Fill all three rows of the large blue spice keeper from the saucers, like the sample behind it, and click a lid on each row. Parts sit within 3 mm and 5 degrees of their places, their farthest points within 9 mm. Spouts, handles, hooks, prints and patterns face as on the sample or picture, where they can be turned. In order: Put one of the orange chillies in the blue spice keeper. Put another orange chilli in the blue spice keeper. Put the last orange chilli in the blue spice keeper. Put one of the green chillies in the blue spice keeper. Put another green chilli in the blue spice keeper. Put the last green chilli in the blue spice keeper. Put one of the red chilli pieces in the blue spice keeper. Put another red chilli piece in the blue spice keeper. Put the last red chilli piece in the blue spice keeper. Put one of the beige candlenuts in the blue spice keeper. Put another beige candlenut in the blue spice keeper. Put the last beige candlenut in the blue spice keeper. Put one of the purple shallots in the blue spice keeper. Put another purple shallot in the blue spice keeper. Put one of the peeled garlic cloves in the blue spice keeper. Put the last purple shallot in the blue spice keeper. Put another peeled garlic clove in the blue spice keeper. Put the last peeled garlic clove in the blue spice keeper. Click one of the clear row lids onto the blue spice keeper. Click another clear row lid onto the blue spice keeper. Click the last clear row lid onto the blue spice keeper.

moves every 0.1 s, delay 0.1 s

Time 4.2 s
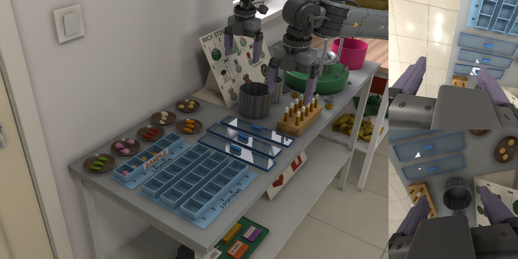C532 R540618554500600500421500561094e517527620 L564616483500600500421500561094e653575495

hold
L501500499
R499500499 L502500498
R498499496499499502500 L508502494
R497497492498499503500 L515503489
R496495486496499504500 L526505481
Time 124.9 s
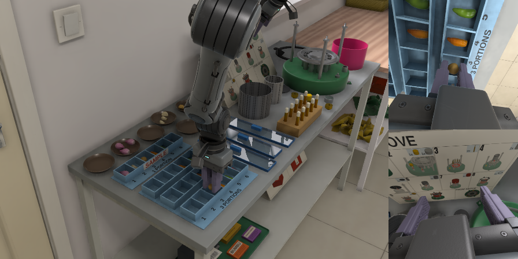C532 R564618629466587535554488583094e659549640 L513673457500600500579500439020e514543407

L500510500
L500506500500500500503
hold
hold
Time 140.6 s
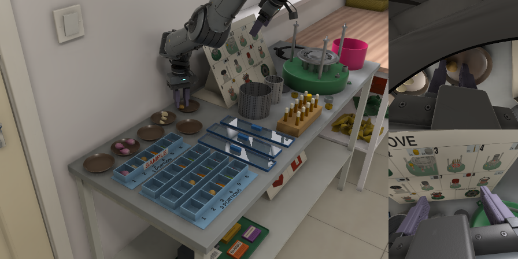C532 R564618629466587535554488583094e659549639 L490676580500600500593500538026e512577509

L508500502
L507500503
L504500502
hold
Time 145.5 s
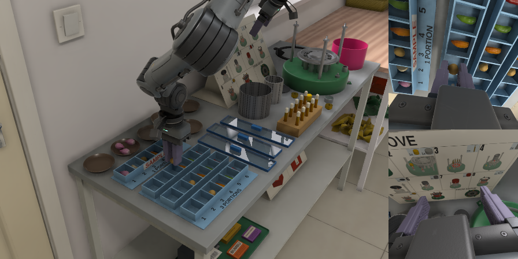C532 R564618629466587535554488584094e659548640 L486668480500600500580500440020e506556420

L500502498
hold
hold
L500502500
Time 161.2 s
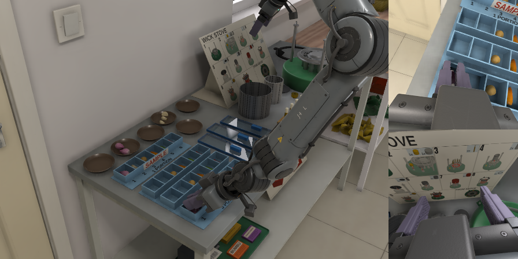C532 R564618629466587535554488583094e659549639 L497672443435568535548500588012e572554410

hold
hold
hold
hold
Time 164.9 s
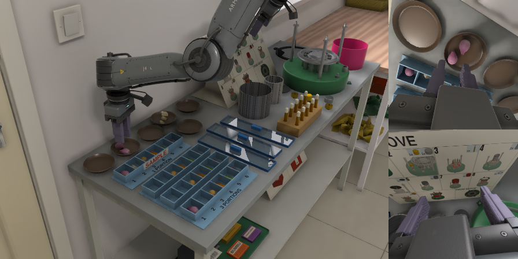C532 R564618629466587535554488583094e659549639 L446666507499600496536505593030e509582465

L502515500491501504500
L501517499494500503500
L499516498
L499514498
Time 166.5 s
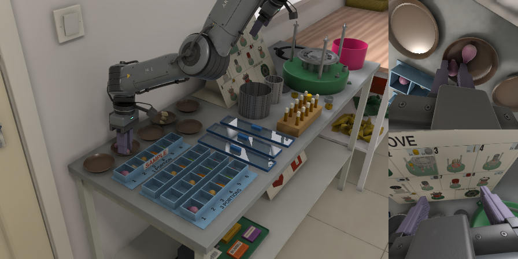C532 R564618629466587535554488583094e659549639 L447676506494599484536517592021e507581465

L500483500
L500477501500501499500
L500477503502504499500
L501481505504507498500
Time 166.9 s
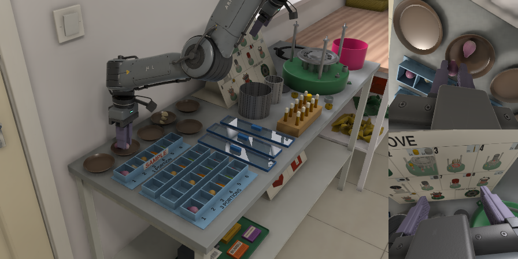C532 R564618629466587535554488583094e659549639 L446668507494599485538516591021e509582464

L502493507506512496500
L502505510508515495500
L502515510507514496500
L502520508506511496500
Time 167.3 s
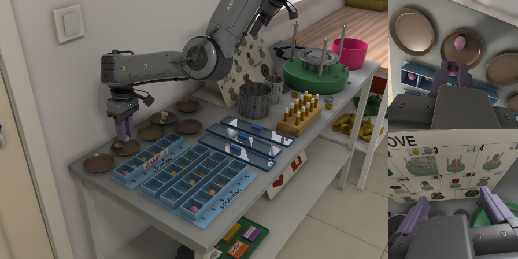C532 R564618629466587535554488583094e659549639 L447666510497600494553507585021e509582464

L501517504504506498500
L499511501
L500505500500500500500
L500501500
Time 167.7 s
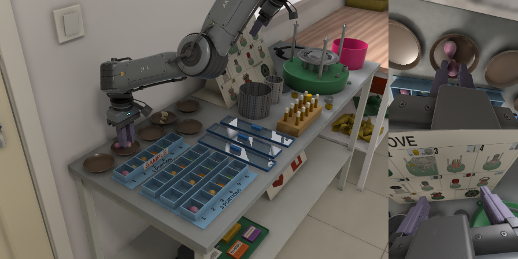C532 R564618629466587535554488583094e659549639 L448673512500600500561500579021e506581465

hold
hold
L500501500
L500503500
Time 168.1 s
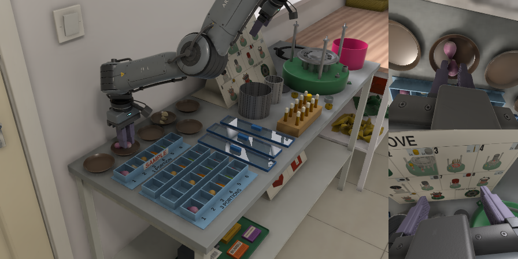C532 R564618629466587535554488583094e659549639 L448673512500600500561500579021e506581465

L500505500
L500506500
L500506500
L500504500500500500505
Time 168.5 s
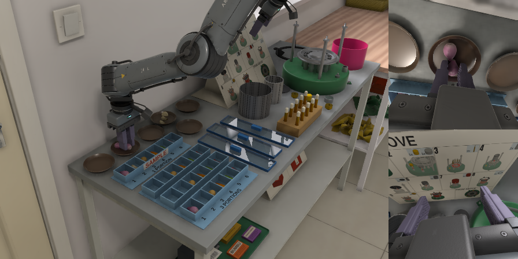C532 R564618629466587535554488583094e659549639 L448676512500600500561500579021e506581466

hold
hold
hold
hold
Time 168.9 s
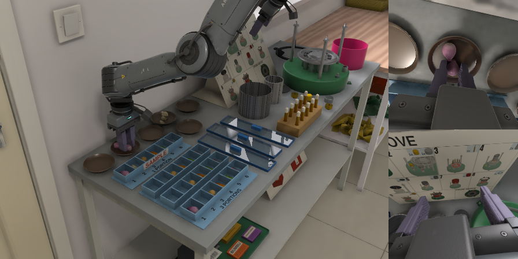C532 R564618629466587535554488583094e659549639 L448676512500600500561500579026e506580466

hold
hold
L499500501501500501500
L498500502502499503500
L495499503504497505500
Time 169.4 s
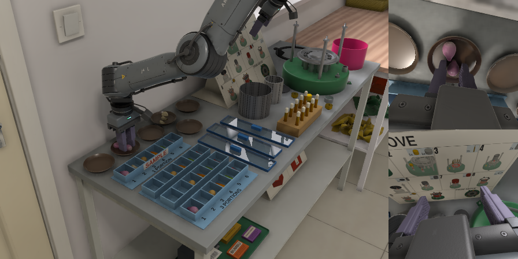C532 R564618629466587535554488583094e659549639 L447676512500600500561500579026e506581466

L492499505506495508500
L490499506506494509500
L492498506506494509500
L493498505505496507500
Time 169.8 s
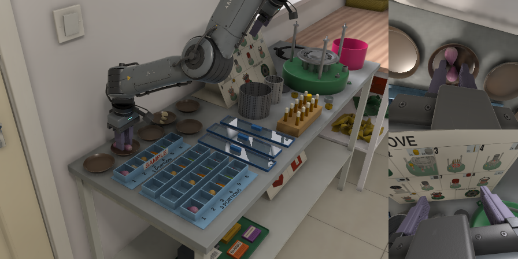C532 R564618629466587535554488583094e659549639 L444676514489599507556500583026e509582461

L496500502503498504500
L497500501501499502500
L500500500
hold
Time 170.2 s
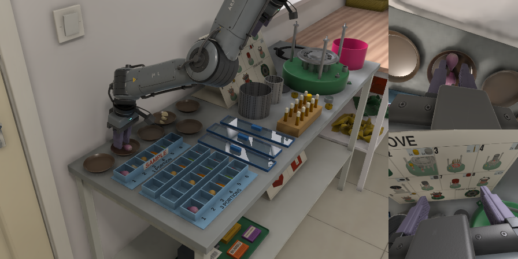C532 R564618629466587535554488583094e659549639 L442676515482598511552500585026e512582459

hold
L501500499
L503500499500499500500
hold
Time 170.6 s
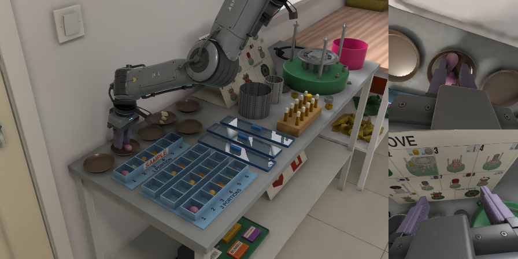C532 R564618629466587535554488583094e659549639 L443676515482598511552500585026e512582458

hold
L499500500
L500500500500500500485
hold
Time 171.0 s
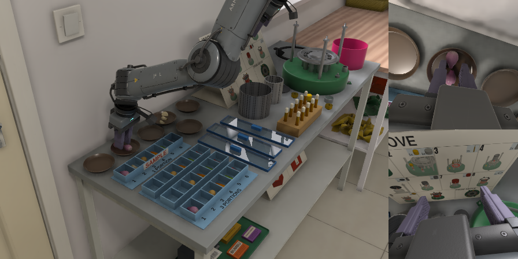C532 R564618629466587535554488583094e659549639 L443676515481598511551500586026e512582458

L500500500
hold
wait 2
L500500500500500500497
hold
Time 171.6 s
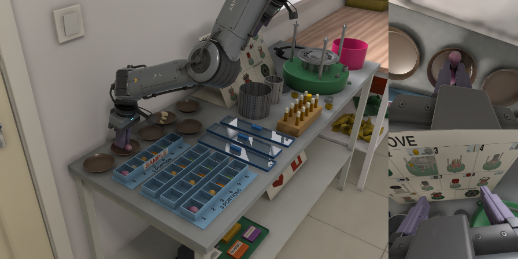C532 R564618629466587535554488583094e659549639 L443676515481598511551500586013e512582458

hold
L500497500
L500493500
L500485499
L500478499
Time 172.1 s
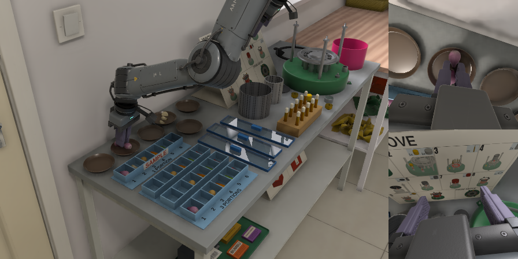C532 R564618629466587535554488583094e659549639 L443673515481598511551500586013e513582457

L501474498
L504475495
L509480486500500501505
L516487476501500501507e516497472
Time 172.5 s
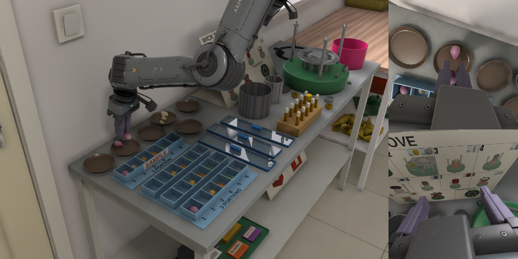C532 R564618629466587535554488583094e659549639 L445662512481597511551501586013e517582452

L525494462501500502500
L531498452502499502500
L536501446502499502500
L537501443502499503500
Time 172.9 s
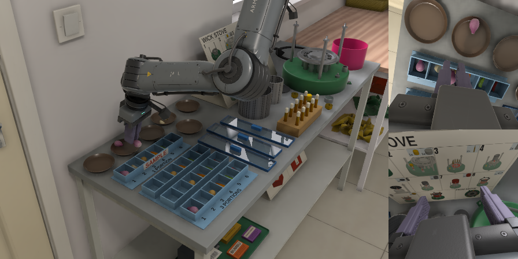C532 R564618629466587535554488584094e659549640 L456660495478597513550500586013e526579437

L538500442502499503500
L539500442502499503500
L537502444501500503500
L534504449501500503500
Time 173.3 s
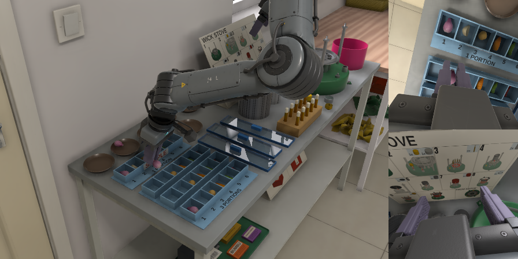C532 R564618629466587535554488584094e659549639 L473660470474595516550500587013e544566416

L527507459501499503500
L520509470
L511508483
L505505493
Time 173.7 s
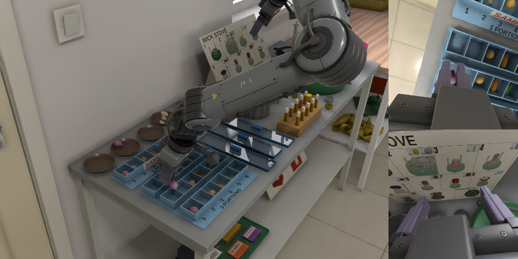C532 R564618629466587535554488583094e659549639 L484663453470594516549500587013e558556407

L501502498
hold
L500500500
hold
L500500500501500501500
L500501500503500505500
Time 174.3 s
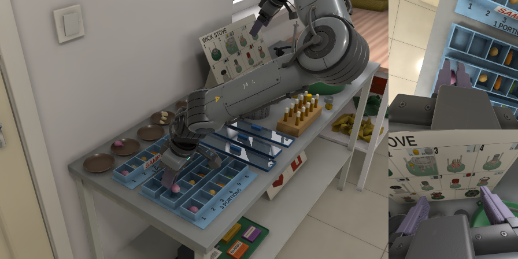C532 R564618629466587535554488583094e659549639 L484664453470594516549500587013e559555408

L500503500505500509500
L501506500509501514500
L501508500511501519500
L501510499511501519500
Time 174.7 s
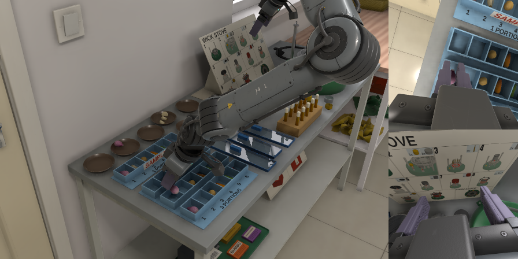C532 R564618629466587535554488583094e659549639 L484666453456586526550499587013e568557410

L501510499509501517500
L500509500506501512500
L501509500503500506500
L500508500
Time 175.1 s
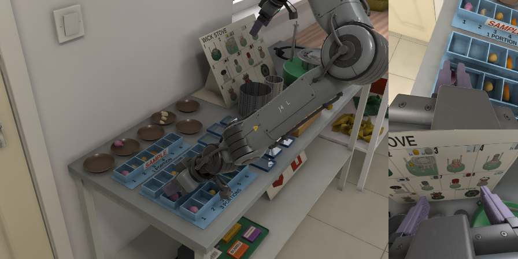C532 R564618629466587535554488583094e659549639 L484670452439571536551500586013e572561416

L500506500
L499504501
L498504501
L498504501
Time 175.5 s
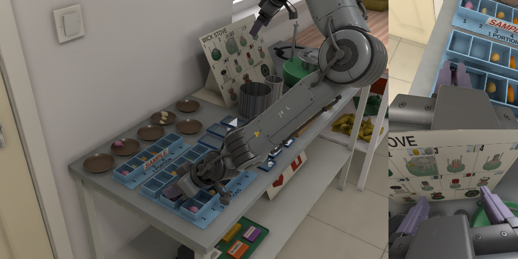C532 R564618629466587535554488583094e659549639 L484672453438570536551500586013e571563417

L499504501500500500510
L500503500500500500503
L501502499500500499500
hold
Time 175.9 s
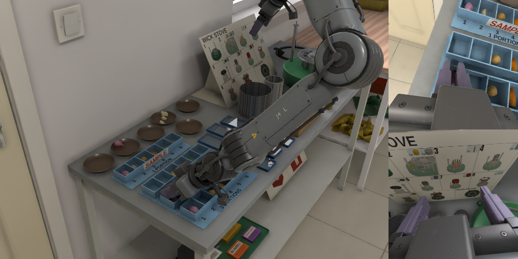C532 R564618629466587535554488583094e659549639 L483673453438569537551500586013e571564417

hold
hold
hold
hold
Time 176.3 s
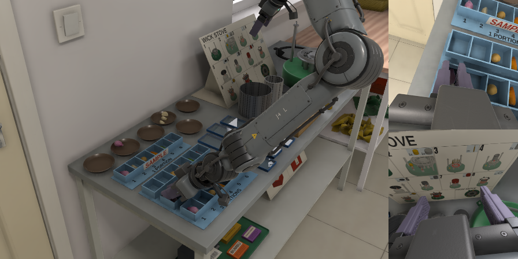C532 R564618629466587535554488583094e659549639 L483673453439570537551500586016e571563417

hold
L500494500
L500488500
L500481500
L499476502500500500506
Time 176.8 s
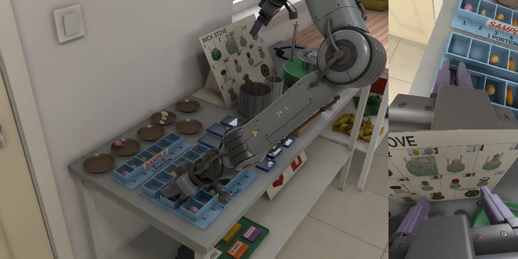C532 R564618629466587535554488583094e659549639 L483669453439570536551500586016e572560415

L499481504
L499489508499500499500
L499496517498500497500
L498500527497499495500e494506503
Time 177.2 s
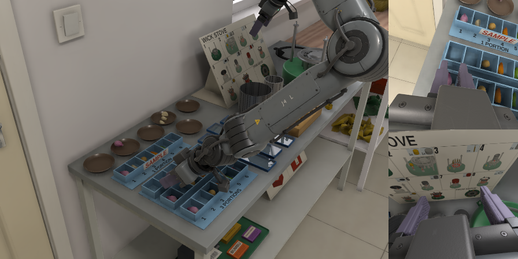C532 R564618629466587535554488583094e659549639 L483662456440571535551500586022e574558414

L495502539496498493500
L494502548495498491500
L494502558494498489500
L493502564494498488500
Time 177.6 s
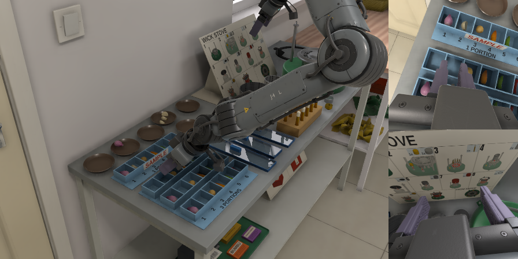C532 R564618629466587535554488583094e659549639 L481663471446579530549500587022e571563417

L492502568493498487500
L493502569493498486500
L494501570493498486500
L494502569493498486500
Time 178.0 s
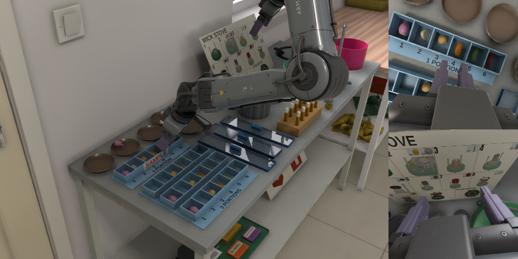C532 R564618629466587535554487583094e659549639 L478664504464591519546500589022e557583439

L494501569493497487500
L494501568493497487500
L494500565494498487500
L494500561495498488500
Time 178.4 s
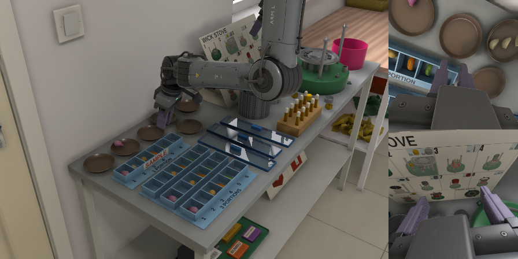C532 R564618629466587535554487583094e659549639 L476665530480598509542500591022e546591460

L496500552495499490500
L497500542496499491500
L497500529498499494500
L498500519499499496500
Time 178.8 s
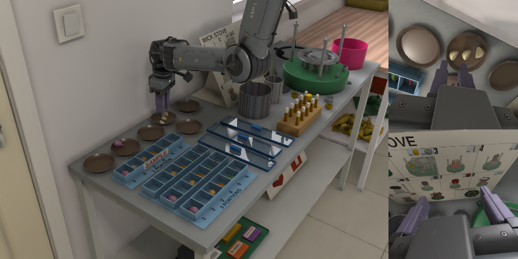C532 R564618629466587535554487583094e659549639 L473665556497600501540500591022e532590489

L499500509499499498500
L500500505
L500500502500500500500
hold
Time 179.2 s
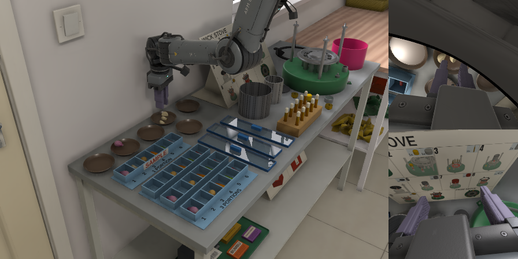C532 R564618629466587535554488583094e659548639 L473665559500600500540500592022e530589492

hold
hold
L501503498500504500496
L503507498500507500500
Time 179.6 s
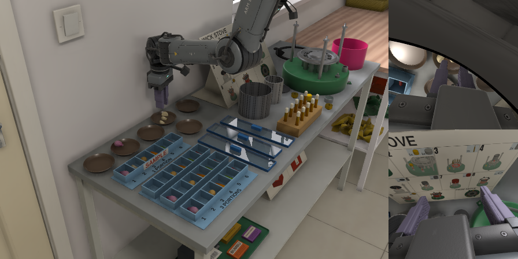C532 R564618629466587535554488583094e659548639 L473665560500600500540500591022e530589493

L504513497500510500500
L505519498500512500500
L503522499500509500500
L501521499
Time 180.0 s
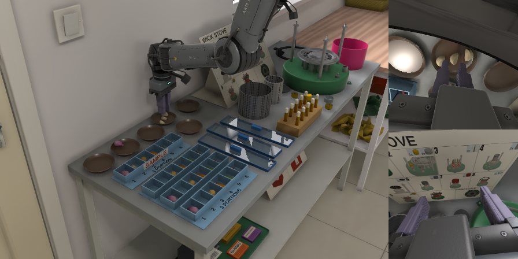C532 R564618629466587535554488583094e659548639 L475671559500600500554500584018e529589492

L500515499
L500508500
L500503501
L501501502
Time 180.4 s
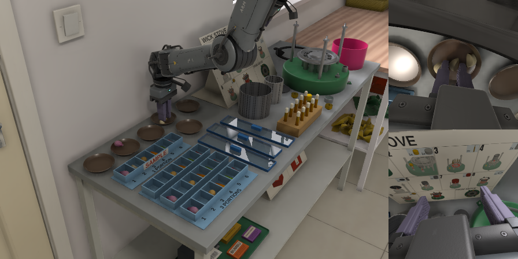C532 R564618629466587535554488583094e659548639 L475677558500600500555500583018e527588493

L502500502
L502500502
hold
L499500500
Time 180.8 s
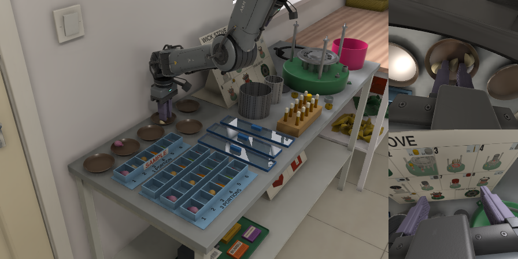C532 R564618629466587535554488583094e659548639 L476677559500600500555500583018e527588493

L499500499
L499500498
hold
hold
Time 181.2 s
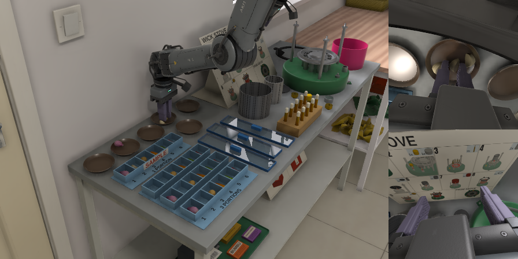C532 R564618629466587535554488583094e659548639 L475677559500600500555500583018e527588493

hold
L500502500
L500503500
L500503500
L500503500
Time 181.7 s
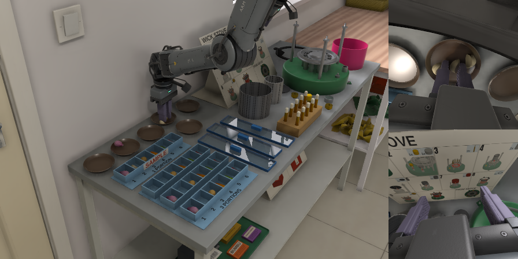C532 R564618629466587535554488583094e659548639 L475678559500600500555500583018e527588493

hold
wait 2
L500500500500500500495
hold
hold
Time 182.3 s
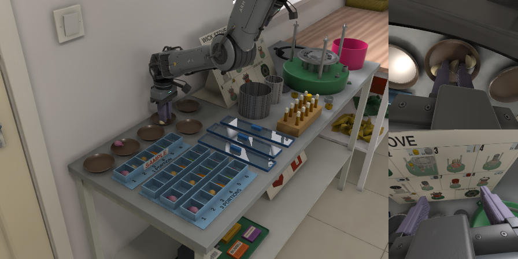C532 R564618629466587535554488583094e659548639 L475679559500600500555500583018e527588494

hold
hold
hold
L501500499
L501495499
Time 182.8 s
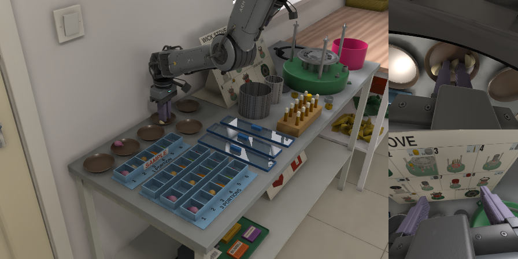C532 R564618629466587535554488583094e659548639 L475678559499600500555500583014e527588494

L501486499
L500478499
L500475497
L502476493
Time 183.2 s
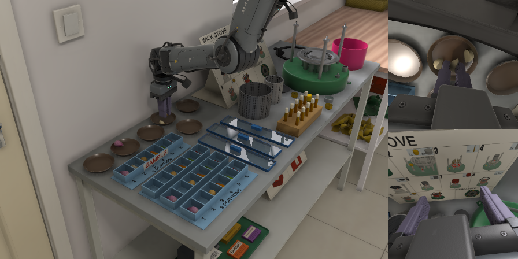C532 R564618629466587535554488583094e659548639 L475672559500600500555500584014e529589492

L504483486
L507491478
L510497468
L512500458500501500500
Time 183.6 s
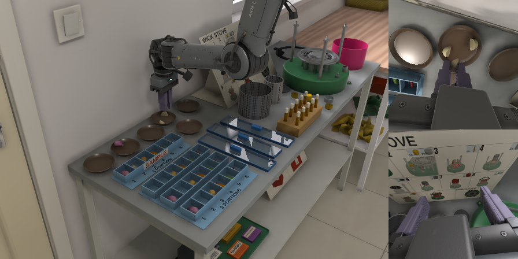C532 R564618629466587535554488583094e659548639 L477665553500600500555500584014e535591486

L515501448
L518501442
L519501438
L519500435499501500500
